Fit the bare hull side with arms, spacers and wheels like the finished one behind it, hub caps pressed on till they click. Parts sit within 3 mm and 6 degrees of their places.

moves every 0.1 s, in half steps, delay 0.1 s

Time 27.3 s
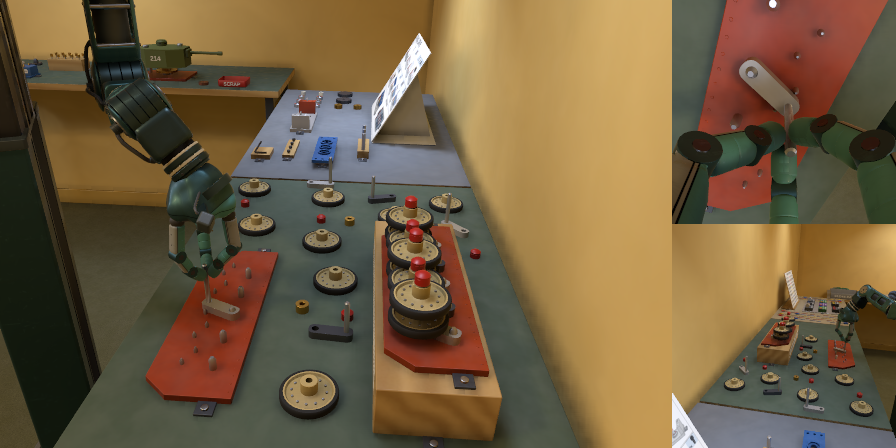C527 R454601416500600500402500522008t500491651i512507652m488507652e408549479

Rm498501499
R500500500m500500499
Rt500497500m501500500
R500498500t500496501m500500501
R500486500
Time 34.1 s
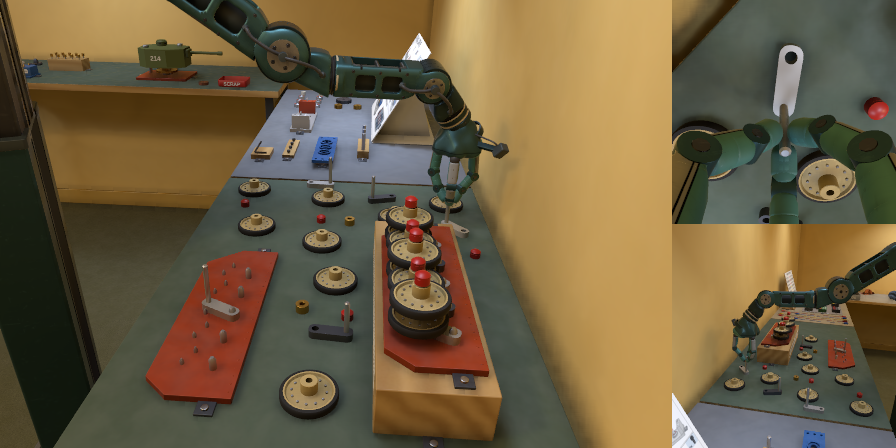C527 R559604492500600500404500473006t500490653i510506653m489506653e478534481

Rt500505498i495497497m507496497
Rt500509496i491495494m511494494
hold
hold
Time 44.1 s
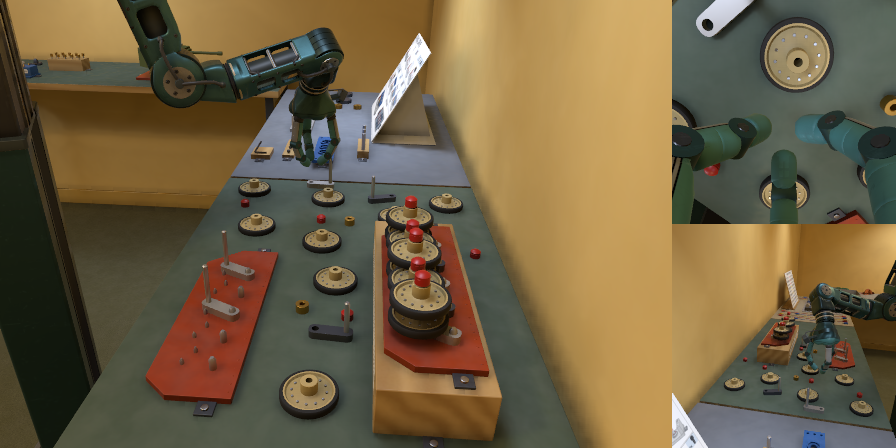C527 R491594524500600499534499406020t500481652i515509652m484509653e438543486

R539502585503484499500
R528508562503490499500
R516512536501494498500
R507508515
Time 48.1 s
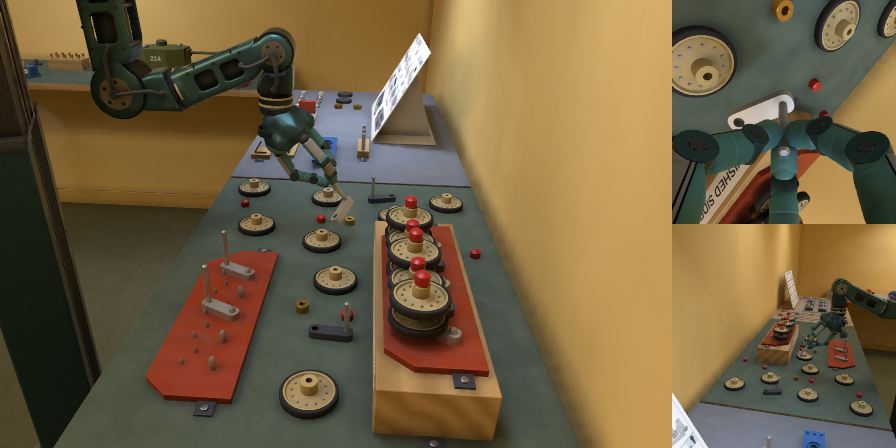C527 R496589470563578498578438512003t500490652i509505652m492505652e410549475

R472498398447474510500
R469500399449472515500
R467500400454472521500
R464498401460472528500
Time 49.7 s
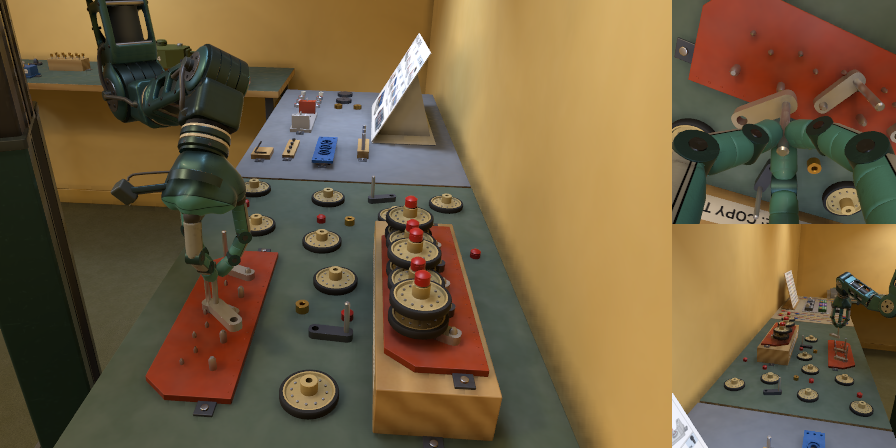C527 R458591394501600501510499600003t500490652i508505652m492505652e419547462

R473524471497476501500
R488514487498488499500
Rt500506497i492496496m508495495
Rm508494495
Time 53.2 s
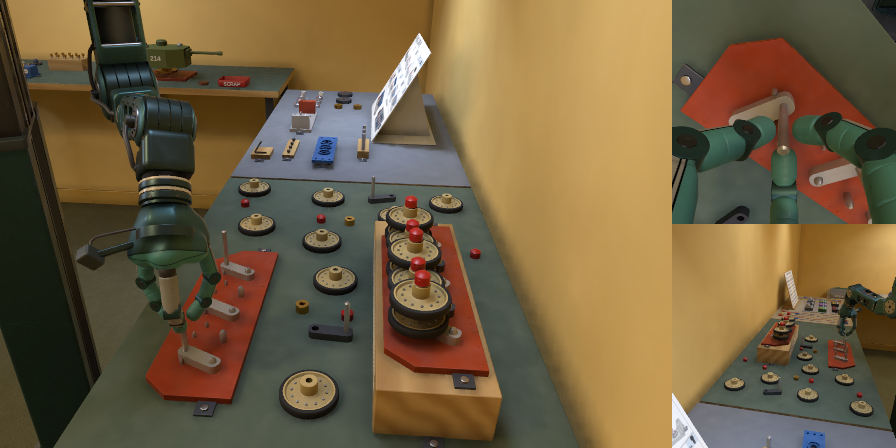C527 R452601388501600500485500599015t500484652i514508652m487508652e417548463

R513464505499498502500t500497500i502501500m498501500
R537476509499496502500
R560494516502494501500
R582502522502492501500
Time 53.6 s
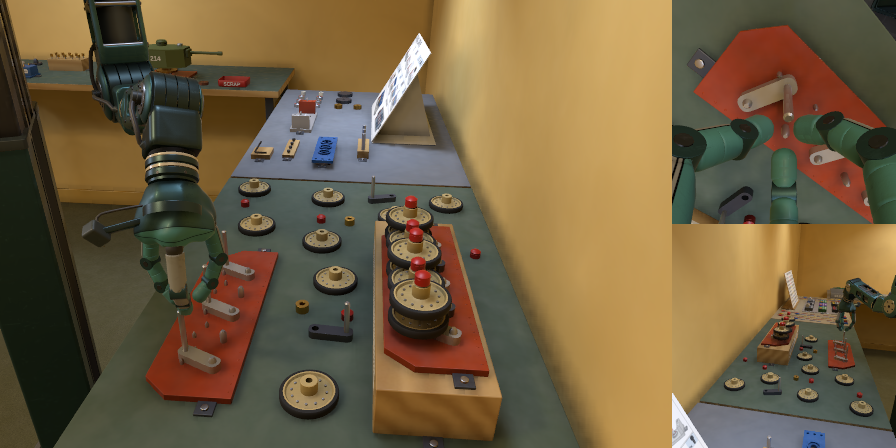C527 R457595390500600500483500599019t500482652i515509652m485509652e419547462

R595500525500490500500
R601500527500490500500
R600500529500490500500m499500500
R600500529501490498500
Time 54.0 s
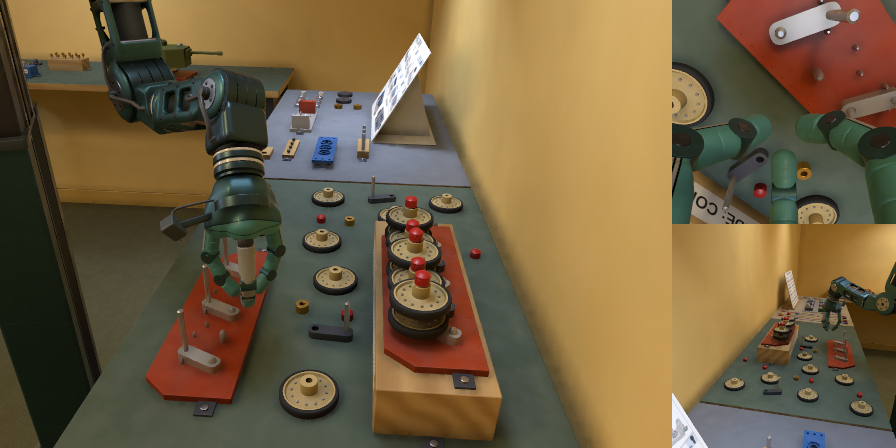C527 R478595396499600500476500597019t500481652i515509652m485509652e429545458

R599502526501490498500
R593512524500490500500
R583522522500492500500
R560524518501494498500
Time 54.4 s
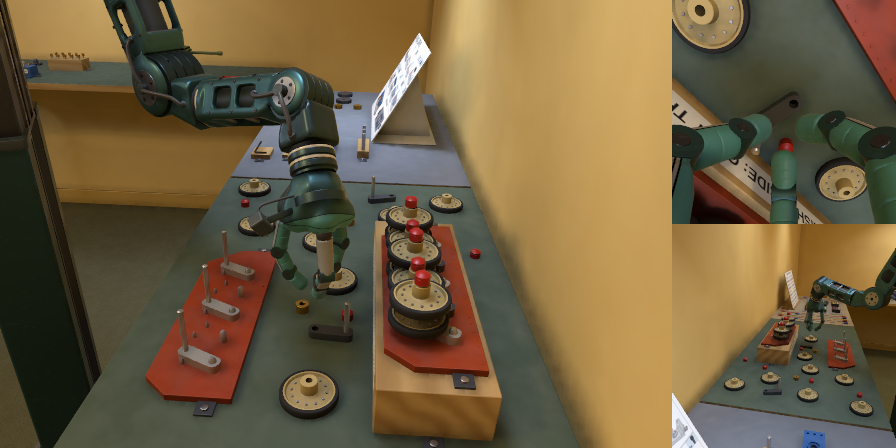C527 R499597401499600500468500595020t500481652i515509652m484509652e441540455

R534520511501496498500
R514512503
hold
hold
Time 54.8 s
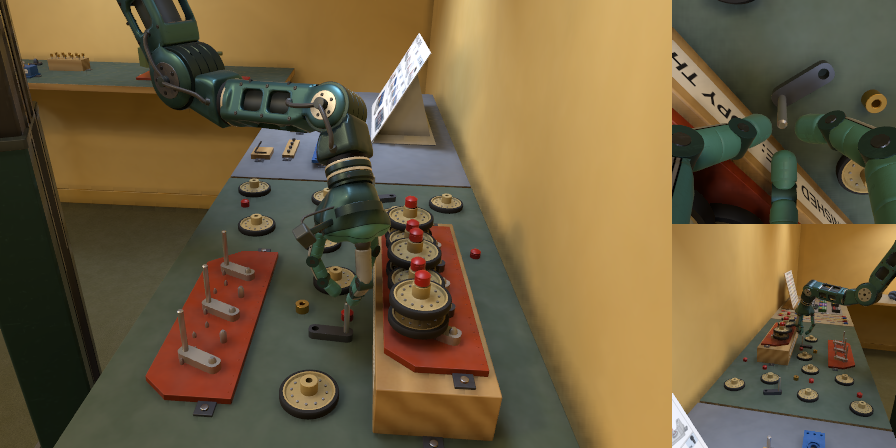C527 R506601403499600500466499594020t500481652i515509652m484509652e444539454

R499500502
R500502500
R501512498
R500522496
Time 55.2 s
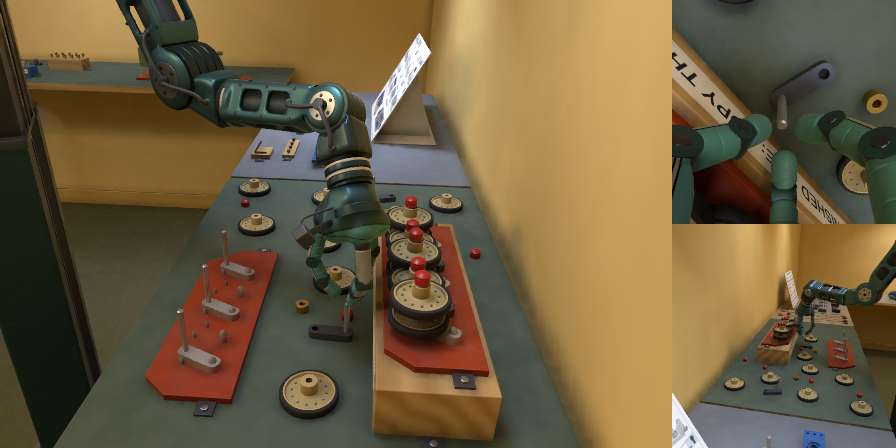C527 R506601403499600500466500594020t500481652i515509652m484509652e444539454

R499528497
R499528497t500502500i498499500m502499500
R501520498t500504500i496498500m504498500
R501510498
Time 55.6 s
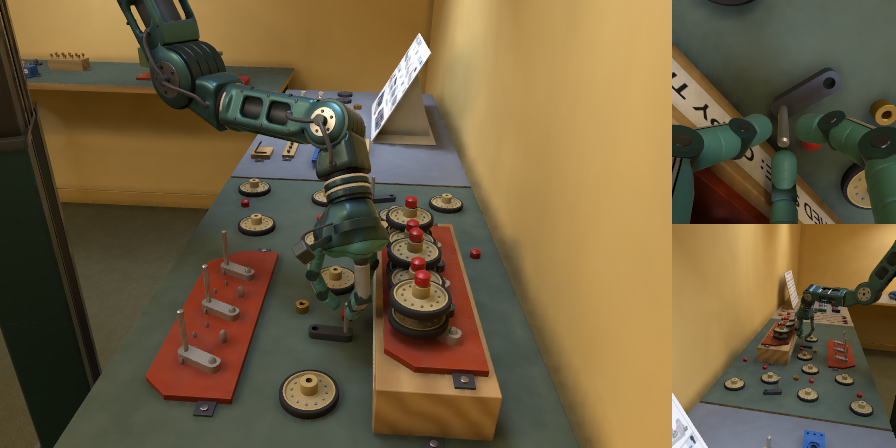C527 R506607402499600501466499594018t500482652i515508652m485509652e445538453

R500504500t500504500i496498500m504498500
Rt500504500i496498500m504498500
Rt500504500i496498500m504498500
Rt500504500i496498500m504498500
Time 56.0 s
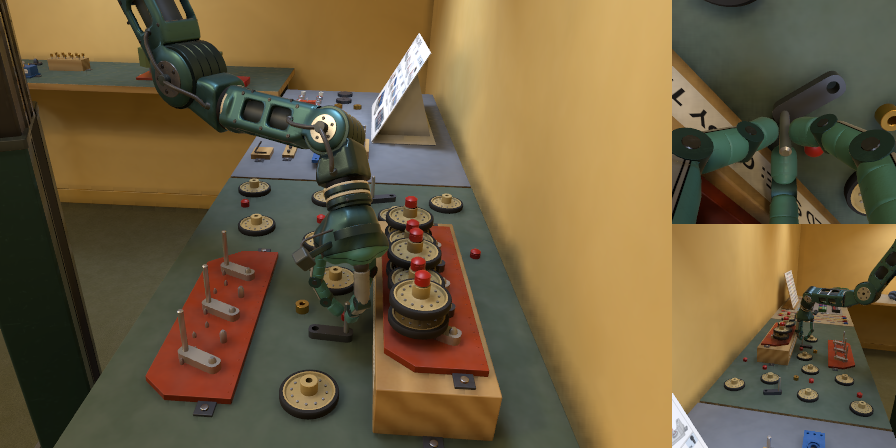C527 R506608402499600500466499594008t500488652i510506653m489506652e445538453

Rt500504501i500500499m501500500
R500498500t500501499i497498498m503498498
R500492500t500504497i491495495m508495495
R500480500t500508494i486492492m513493492
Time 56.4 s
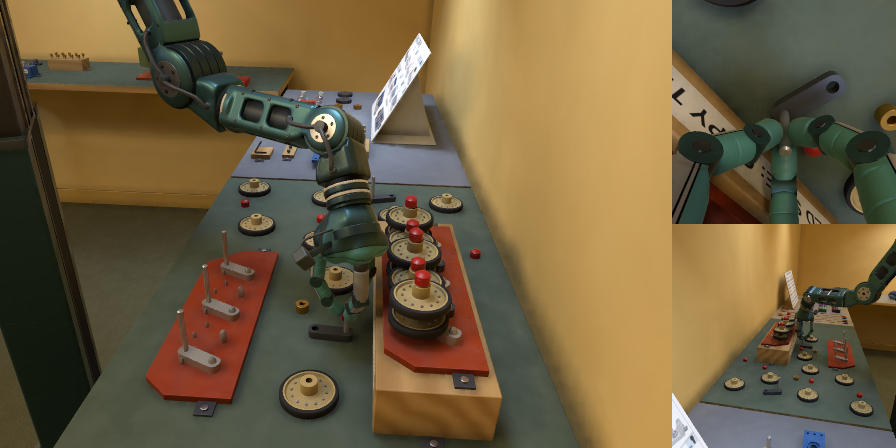C527 R506608402499600500466499594005t500490653i510506652m490506653e445538453

R500456500t500508496i488493493
R499436502498500499500
R499426502i488493493
R499424502t500509495i486492492m513493492
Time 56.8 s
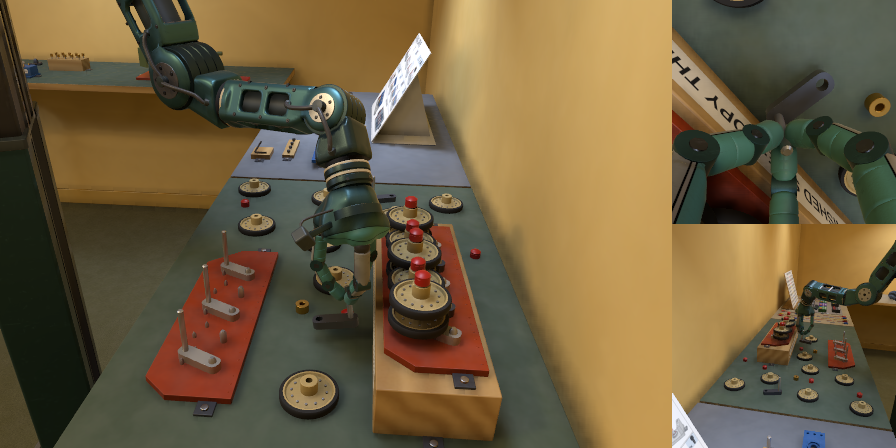C527 R506597402500600499466501594003t500491652i509505652m491505652e444539454

R500428500
R500436500
R500456500
R500476500
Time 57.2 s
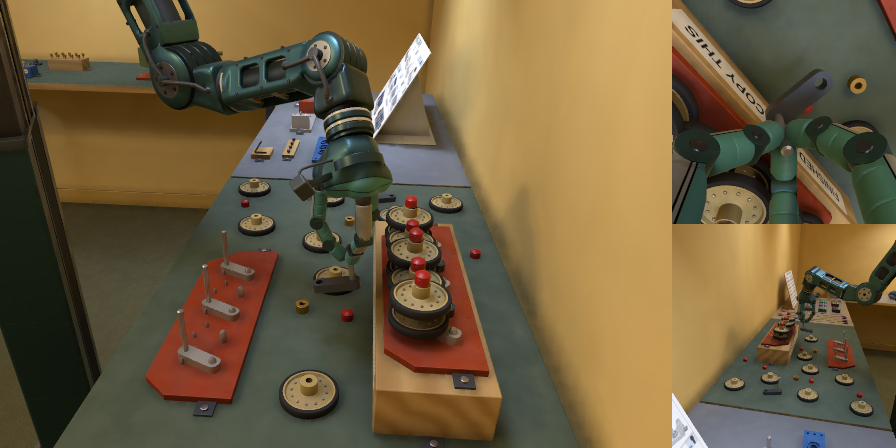C527 R506582403500600499466501594003t500491651i508505652m491505652e445538453

R500490500
hold
hold
hold
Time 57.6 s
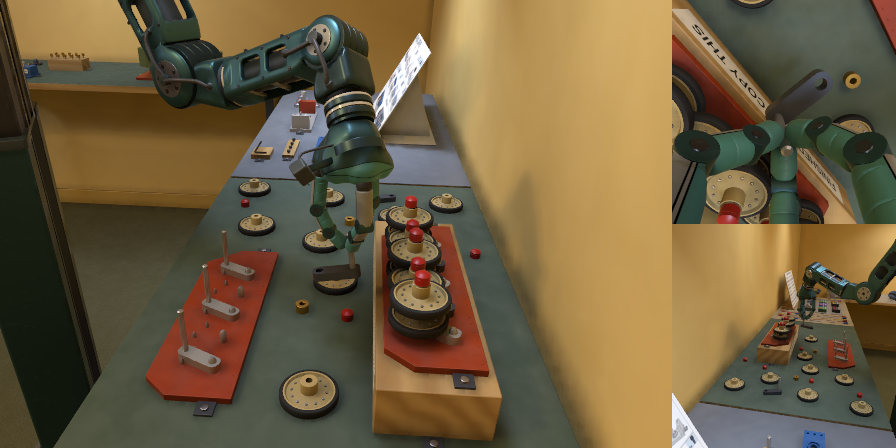C527 R506580403500600500466500594003t500491651i508505652m491505652e445538453

B497500500
R500498500 B489500500
B477500500
B465500500
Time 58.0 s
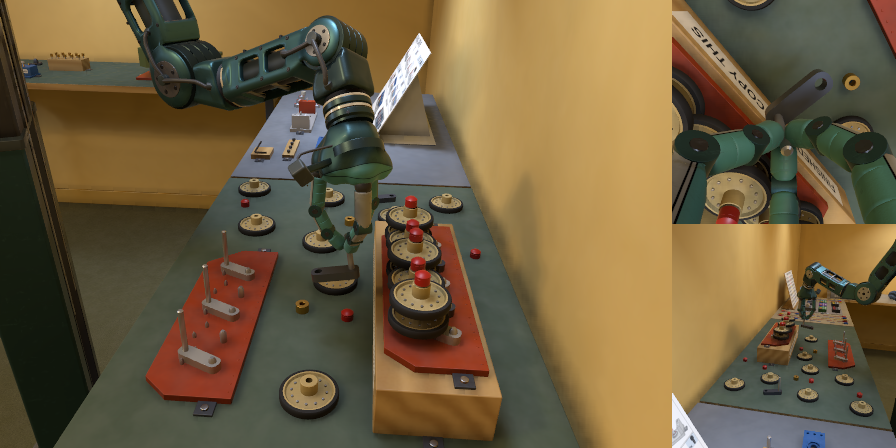C527 R504581402499600499466500594003t500491651i508505652m491505652e441538451

B454500500
B446500500
B441500500
B438500500
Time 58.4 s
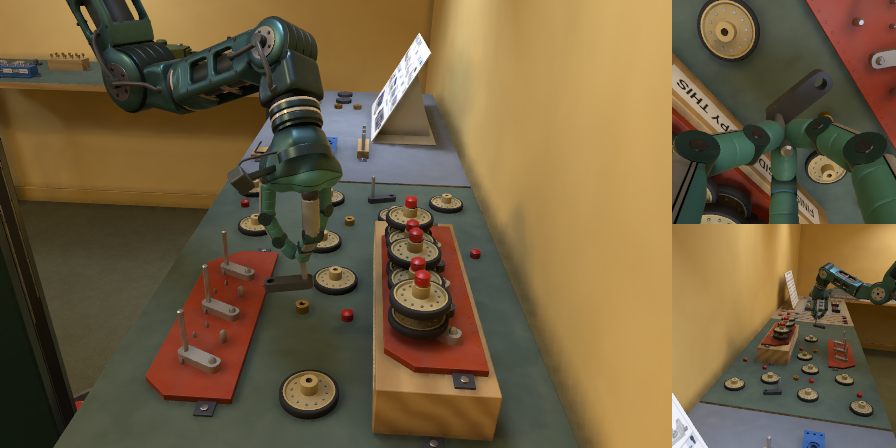C527 R484580393500600500466500594003t500491651i508505652m491505652e420538442

B436500501
B438500501
B444500500
B450500500
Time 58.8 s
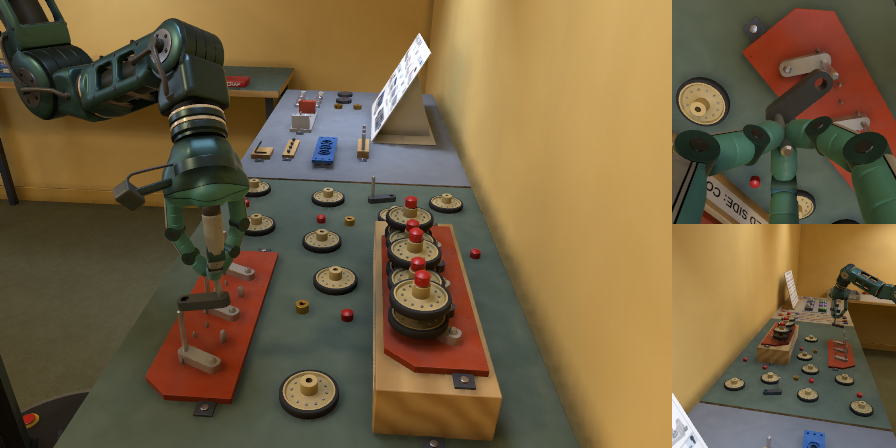C527 R458580382500600500466500594003t500491651i508505652m491505652e395538432

B458500500
B469500500
B481500500
B492500500
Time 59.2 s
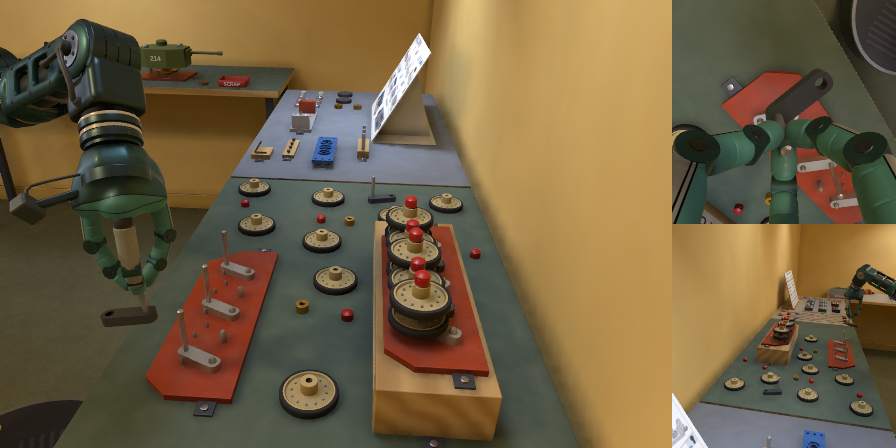C527 R442580375500600500466500594003t500491651i508505652m491505652e382538426

hold
hold
hold
hold
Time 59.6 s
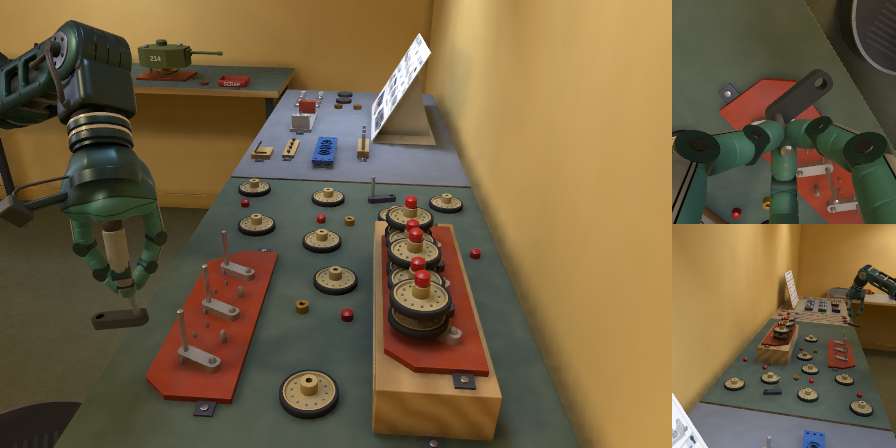C527 R443581375500600499466500594003t500491651i508505652m491505652e382538426

R496498499
hold
hold
hold
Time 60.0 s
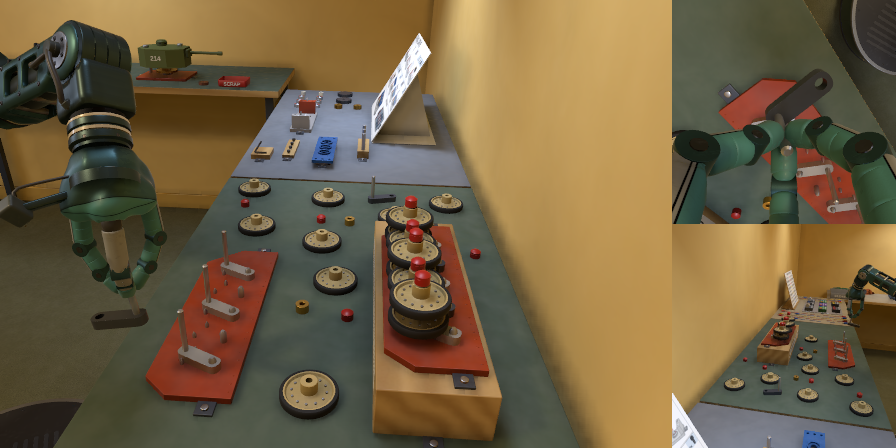C527 R442580375500600500466500594003t500491651i508505652m491505652e382538426

R508500496500506500500
R516498491498512499500
R527498484499520497500t500508496i486493491
R537498482499528497500
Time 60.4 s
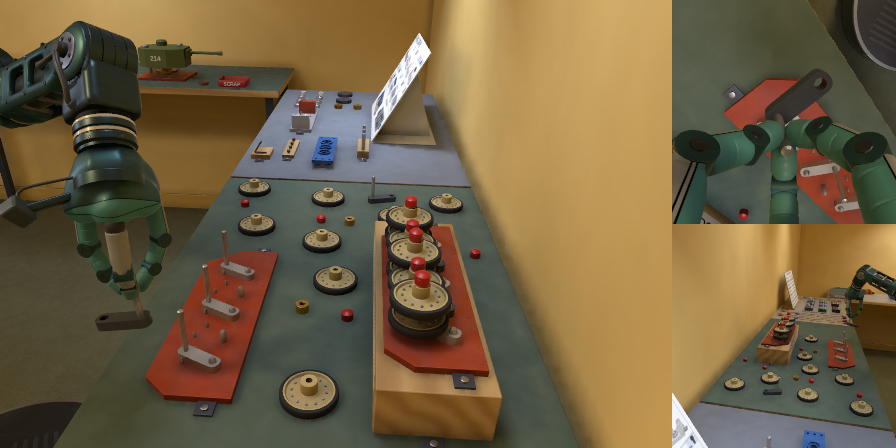C527 R445580374500600499472501596003t500491651i508505652m491505652e385536424

R549500482499538497500
R561500486500546496500
R561500497498550495500
R555500512498552495500
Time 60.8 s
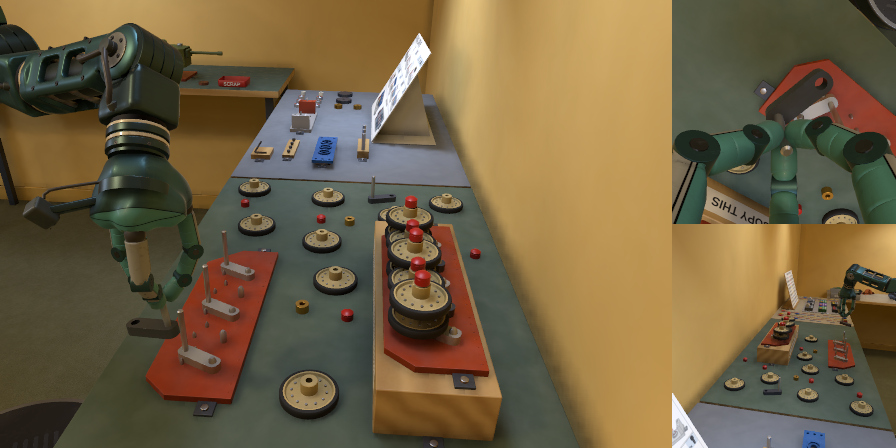C527 R456581370502600498502502600003t500491651i508505652m491505652e399525420

R546502532500554496500
R538506548501554496500
R526510563501552496500
R514510571502552494500
